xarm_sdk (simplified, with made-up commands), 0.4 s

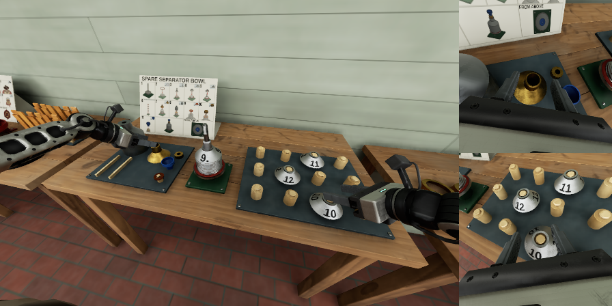R 449 -212 91, 62 45 -65, 59 -81 0, 57. L 544 458 91, 67 -35 -65, -46 -89 1, 60. Camera 123 20 445, 75 18 -63, 23 -97 0
right.set_servo_cartesian([448.5, -211.7, 90.6, 179.8, -49.7, 36.2])
right.set_gripper_position(444)
left.set_servo_cartesian([543.9, 457.7, 91.4, 179.3, -49.6, -26.8])
left.set_gripper_position(460)

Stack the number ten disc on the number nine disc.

right.set_servo_cartesian([449.2, -217.0, 89.7, 179.9, -49.7, 36.1])
left.set_servo_cartesian([543.9, 457.7, 91.6, 179.4, -49.6, -26.8])
